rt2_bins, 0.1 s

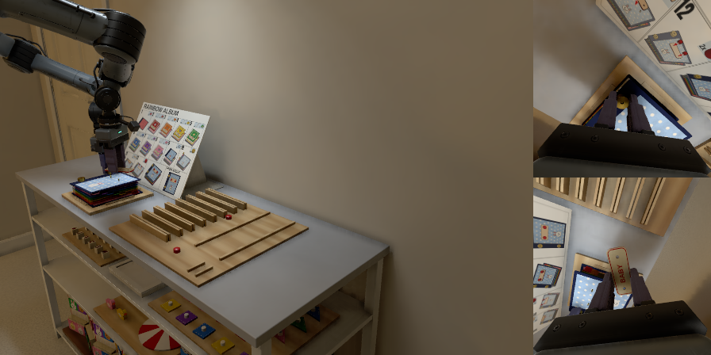R 382 -150 151, 0 0 -100, -87 -50 0, 30. L 459 71 68, 1 0 -100, 50 -86 0, 22. Base. Camera -175 -1346 555, 67 66 -34, 70 -71 -1

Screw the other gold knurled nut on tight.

0 128 128 128 128 128 128 181 127 128 128 128 128 128 147 128 128 128
